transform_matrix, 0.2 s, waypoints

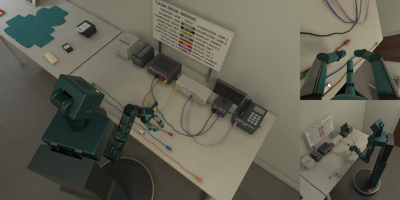R 338 -217 84, -13 -73 -67, -91 -18 37, 25, tips 0 -21 152, 18 10 153, -18 10 152. Base. Camera -212 -349 1292, 50 17 -85, 28 -96 -3
matrix: 0.393 -0.911 -0.127 0.338 -0.656 -0.181 -0.733 -0.217 0.645 0.371 -0.669 0.084; gripper: 0.025; thumb: 0.000 -0.021 0.152; index: 0.018 0.010 0.153; middle: -0.018 0.010 0.152
base: 0.000 0.000 0.000

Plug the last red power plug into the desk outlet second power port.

matrix: 0.375 -0.915 -0.146 0.338 -0.666 -0.157 -0.729 -0.230 0.645 0.371 -0.669 0.077; gripper: 0.024; thumb: 0.000 -0.021 0.153; middle: -0.018 0.010 0.153
base: 0.000 0.000 0.001
